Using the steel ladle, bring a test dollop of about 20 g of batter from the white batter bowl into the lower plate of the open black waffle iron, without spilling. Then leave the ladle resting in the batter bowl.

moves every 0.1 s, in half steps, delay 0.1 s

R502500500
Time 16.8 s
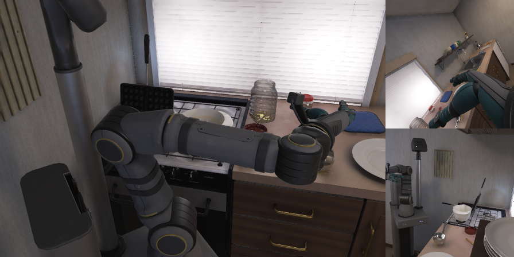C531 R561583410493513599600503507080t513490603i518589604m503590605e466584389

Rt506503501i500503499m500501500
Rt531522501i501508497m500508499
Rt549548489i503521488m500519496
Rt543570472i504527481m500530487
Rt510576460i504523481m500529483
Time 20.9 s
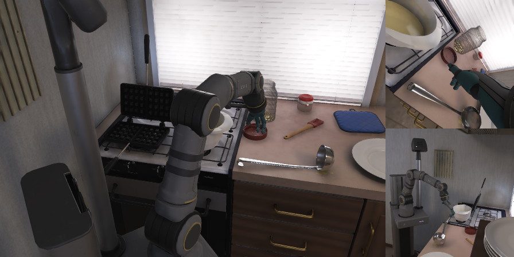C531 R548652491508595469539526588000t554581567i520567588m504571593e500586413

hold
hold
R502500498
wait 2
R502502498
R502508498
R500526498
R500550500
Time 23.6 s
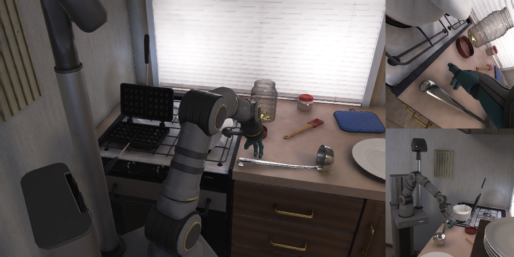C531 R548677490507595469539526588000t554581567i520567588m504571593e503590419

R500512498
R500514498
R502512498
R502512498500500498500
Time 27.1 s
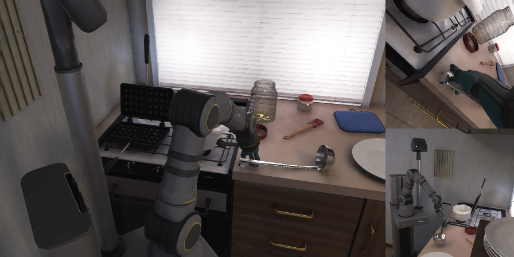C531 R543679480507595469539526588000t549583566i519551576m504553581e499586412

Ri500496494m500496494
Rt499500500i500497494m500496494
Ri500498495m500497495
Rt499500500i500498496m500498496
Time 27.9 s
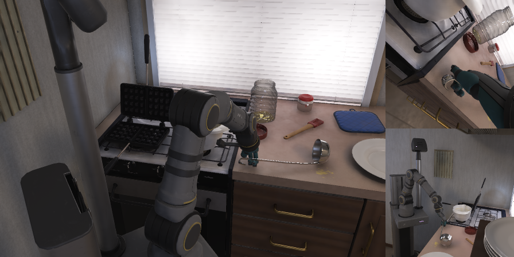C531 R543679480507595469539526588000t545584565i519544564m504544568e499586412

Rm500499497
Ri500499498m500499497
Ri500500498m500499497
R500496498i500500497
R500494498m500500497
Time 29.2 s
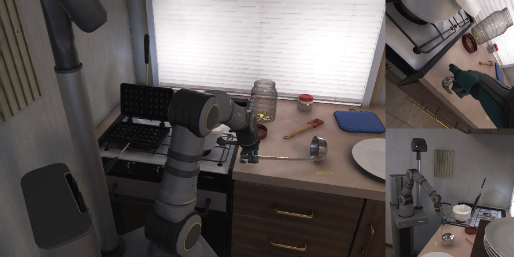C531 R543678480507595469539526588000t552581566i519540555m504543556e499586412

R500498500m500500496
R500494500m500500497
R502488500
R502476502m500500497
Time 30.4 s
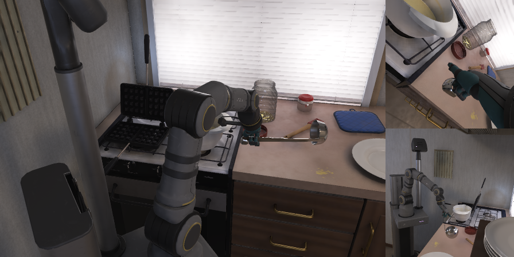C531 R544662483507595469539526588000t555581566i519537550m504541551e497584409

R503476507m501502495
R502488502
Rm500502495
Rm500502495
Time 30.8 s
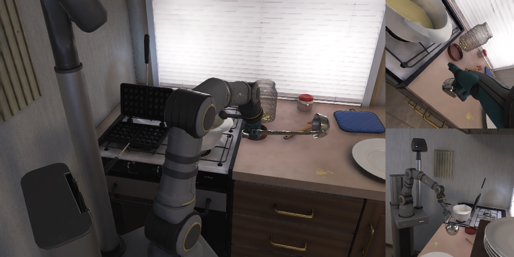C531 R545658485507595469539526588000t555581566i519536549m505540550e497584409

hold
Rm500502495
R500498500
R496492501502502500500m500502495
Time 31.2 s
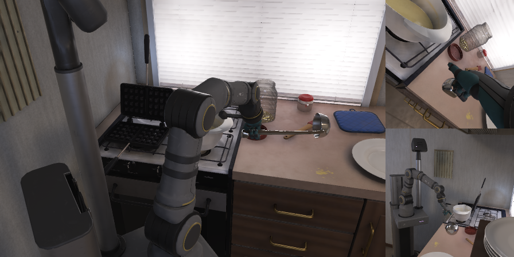C531 R545658485507595469539526588000t555581566i519536549m504540549e497584409

R486482507503502505500
R467458517504506517500
R449434526508508528500
R437412533510510539500
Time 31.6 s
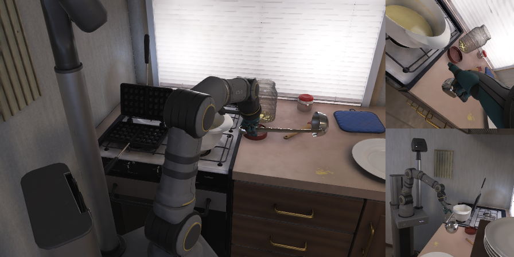C531 R541654486501595470539527588000t555581566i519536549m504539548e497584409

R433402536513512544500
R435398537512512546500
R438396538512512546500
R443394536512512546500
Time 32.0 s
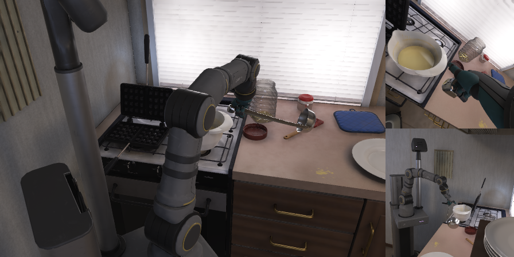C531 R531641492479595476538530587000t555581566i519536549m504539548e497584409

R443394536512512546500
R443392535514512546500
R444390533514512546500
R448390531514512548500
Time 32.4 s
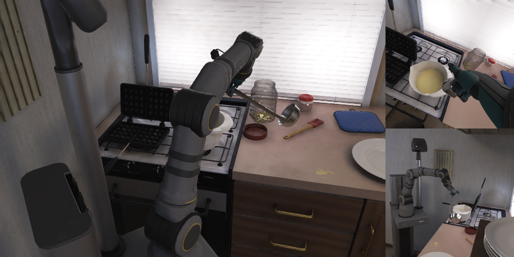C531 R519621499451586486535534587000t555581566i519536549m504539548e499586412

R452392530512512548500
R457396529512512546500
R461398526512512546500
R464404523512512546500
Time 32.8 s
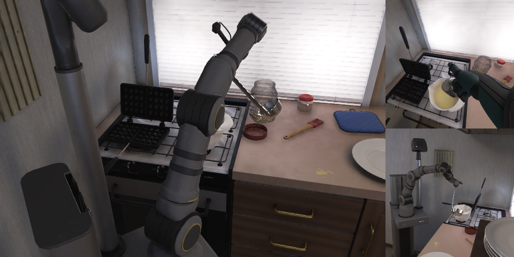C531 R510603505429571496532537587000t555581566i519536549m504539547e502588416

R464408523512512546500
R460418522512512546500
R454428523513512544500
R450438522513512544500
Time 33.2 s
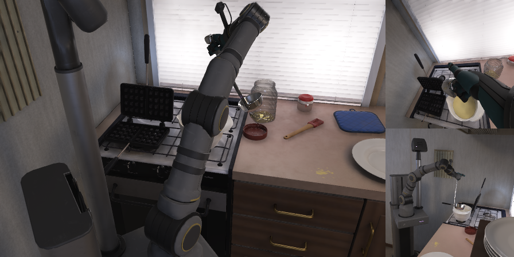C531 R503588509414550506528539588000t555581566i519536549m504539547e505590419

R448446521513512542500
R449452519511512541500
R449456517511512541500
R451460516511512541500
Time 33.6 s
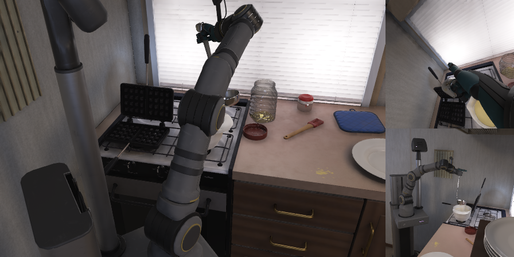C531 R494578513405527514524539589000t555581566i519536549m504539547e503588417

R456466515512510539500
R469476510508508528500
R480486506506506520500
hold
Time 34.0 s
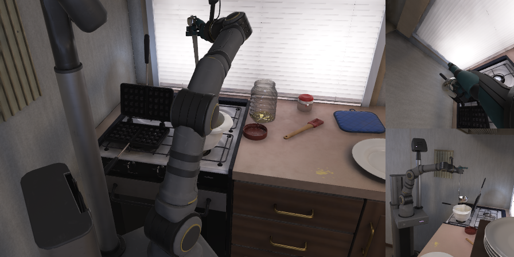C531 R487573516402506520521539590000t555581566i519536548m504539546e499586412

R498496500
hold
hold
R502502498500500500500
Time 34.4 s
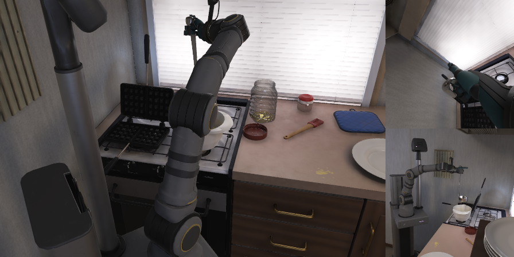C531 R486572516402503522521538590000t555581566i519536548m504539546e498585411

R502512498e500516502
R502530498e500534502
R502548498e500550500
R502564498e498554498
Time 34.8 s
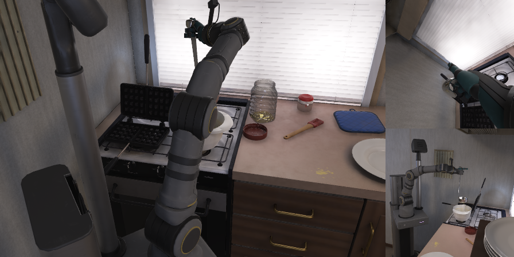C531 R486575516402503522521539590000t554581566i519536548m504539546e498587411

R503566497e498554498
R503562497e498554498
R500554498e500556500
R500552498e500556500
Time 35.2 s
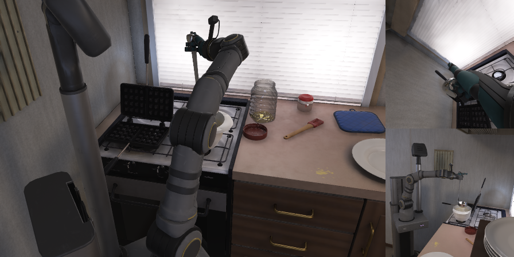C531 R486586516402503522521539590000t554581566i519536548m504539546e498596411

R502554498e500556500
R502552498e500556502
R502542498e501558504
Re501542504
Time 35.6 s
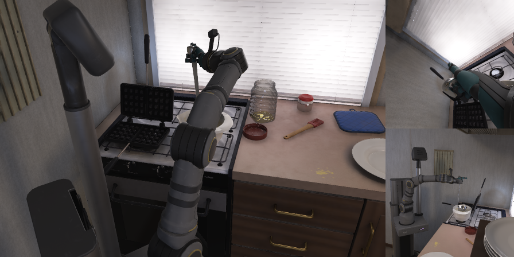C531 R486595516402503522521539590000t554581566i519536548m504539546e498605411

hold
hold
hold
R502504498
R503510497500500502500
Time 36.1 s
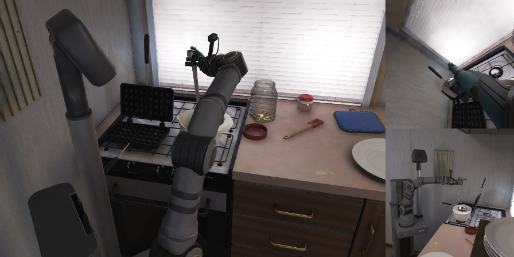C531 R486597516402503522521539590000t554581566i519536548m504539546e498610412

R503522497501500504500
R503536497500500508500
R505546497500500508500
R505548497
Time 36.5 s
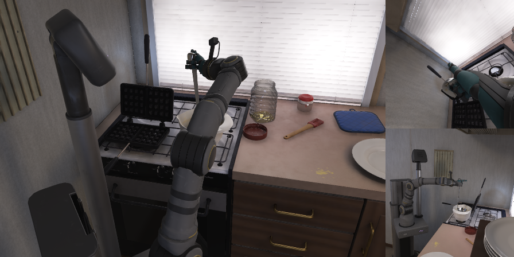C531 R486600516402500522520539590000t554581566i519536548m504539546e498610410

R504544499499500504500
R502538498
R502528498
R500518498
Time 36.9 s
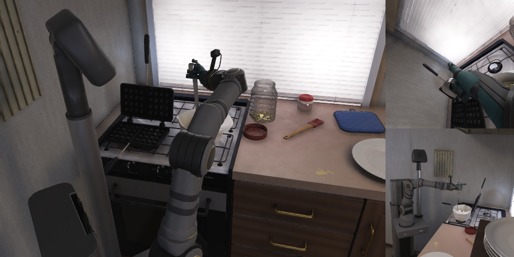C531 R486607516402497522519540590000t554581566i519536548m504539546e497610409

hold
hold
hold
hold
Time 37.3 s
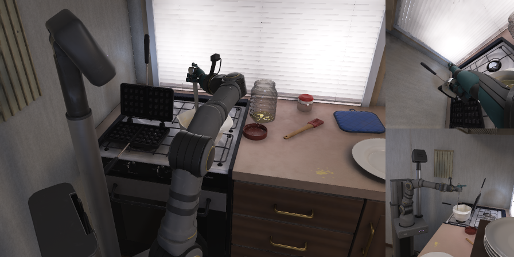C531 R486610516402497522519540590000t554581566i519536548m504539546e497609409

hold
R502500498
R502504498
R502510498
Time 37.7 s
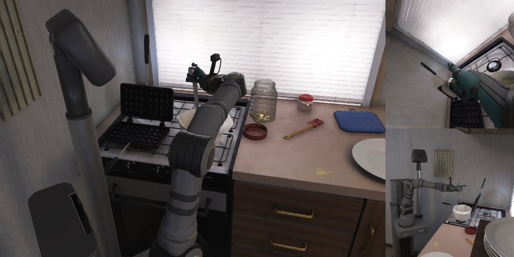C531 R486610516402497522519540590000t554581566i519536548m504539546e497609409

R502512498
R502514498
R502514498
R502514498
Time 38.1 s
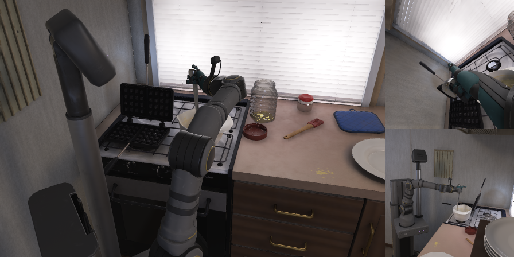C531 R486612516402497522519540590000t554581566i519536548m504539546e497609409

R502498498
hold
Rt499500501
hold
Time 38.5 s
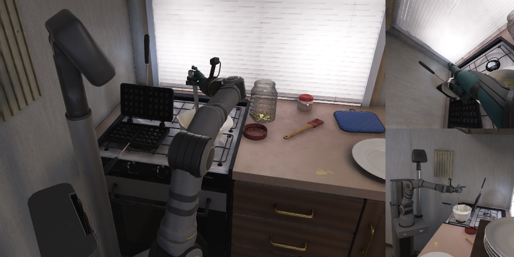C531 R486612516402498522519540590000t555581566i519536548m504539546e497609409

hold
hold
R502488498
R502472498
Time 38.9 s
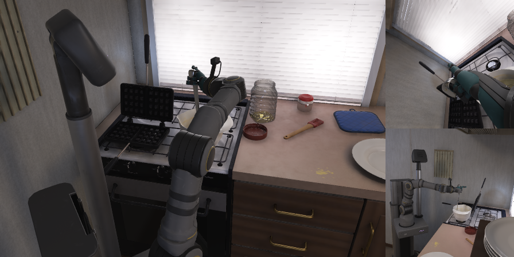C531 R486612516402497522519540590000t554581567i519536548m504539546e497609409

R502436498
R502402498
R503376497502500498500
R503370497
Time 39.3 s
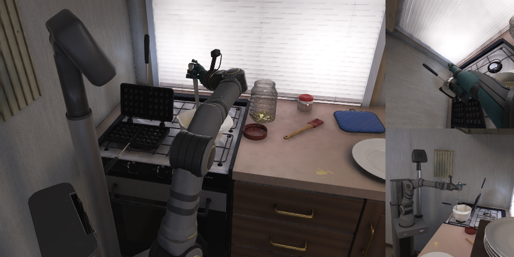C531 R486604516402497522519540590000t554581567i519536548m504539546e498610410

R503390497
R502418498
R500454498
hold
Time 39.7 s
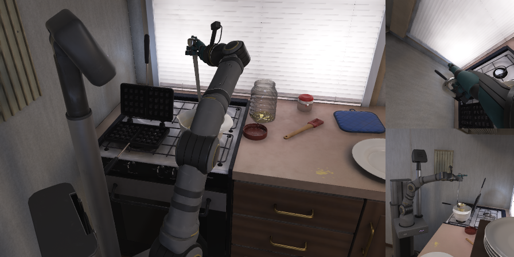C531 R486586516402498521519540590000t554581567i519536548m504539546e501612415

R500492498
hold
R502498498
hold
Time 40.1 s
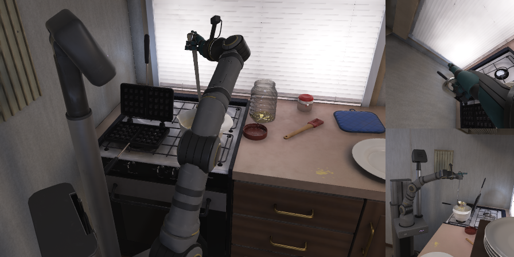C531 R486583516402497522519539590000t554581567i519536548m504539546e501613417

hold
hold
hold
hold
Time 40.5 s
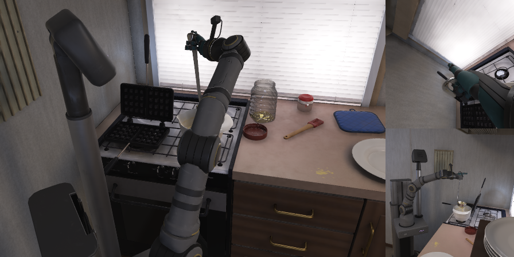C531 R486583516402497522519539590000t554581567i519536548m504539546e501613417

hold
hold
hold
R500498498
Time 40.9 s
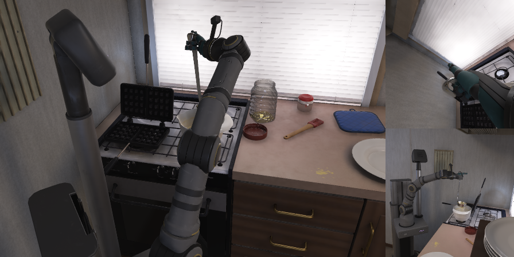C531 R486583516402497522519539590000t554581567i519536548m504539546e501613417

R493500494502500498500
R477502491505498495500
R445508480510496490500
R412514470516492483500
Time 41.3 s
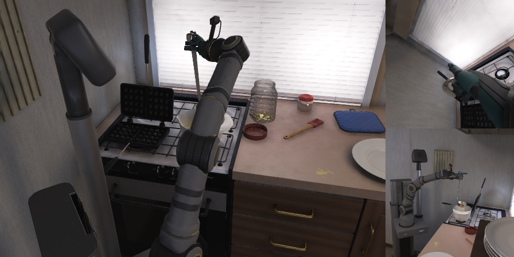C531 R485583516402498521519538590000t554581567i519536548m504539546e500612415

R385520462521488478500
R374526458524486475500i501503499
R370530457524486473500
R370536457524486473500
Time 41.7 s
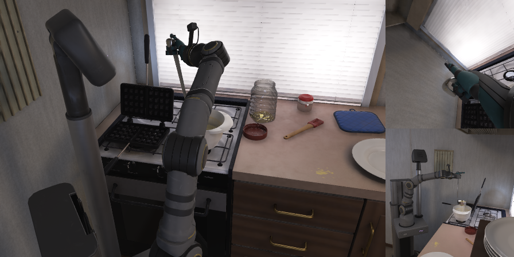C531 R469587511401505516517527595000t554581567i519536548m504539546e492608407

R370540457526486473500
R372544459526486473500
R373546462527486471500
R377550464527484471500
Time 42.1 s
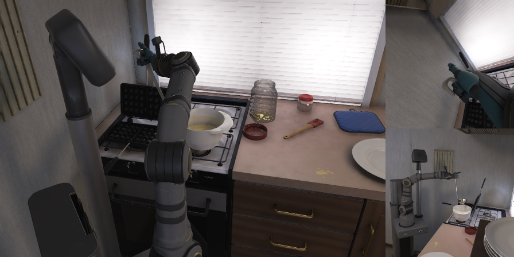C531 R447594504402518510512511599000t554581567i519536548m504539546e485606398

R385554466527484469500
R393558464529484470500
R408564463529484470500
R425568461532482468500
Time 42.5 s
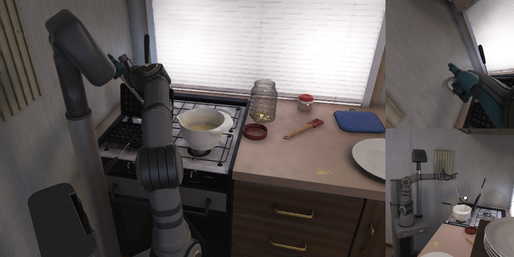C531 R427603498406533505504494600000t553581567i519536548m504539546e481606393

R450572458532482468500
R473574457532482466500
R491576457532482466500
R501576457532482466500
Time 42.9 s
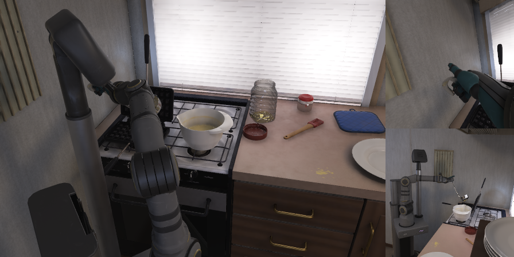C531 R416615492412548503491477597000t553581566i519536548m504539546e479607389

R509578461532482466500
R513578462532480466500
R518580467532480466500
R521580470530480466500
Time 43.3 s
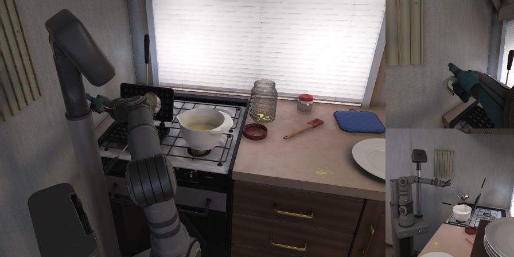C531 R417629486422562505477464590000t553581566i519536548m504539546e478607384

R526580473531482464500
R530578476533482464500
R533578479533480464500
R537576482532480466500
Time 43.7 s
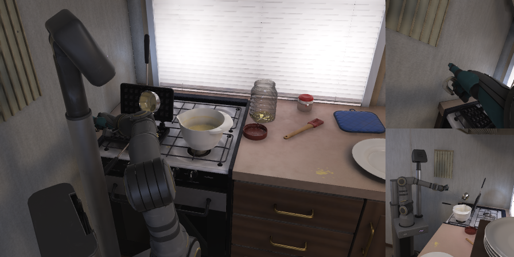C531 R420641482433574508462456581000t553581566i519536548m504539546e478608382

R542574487530480466500
R545572490530482466500
R548570494530482466500
R554568498532482466500
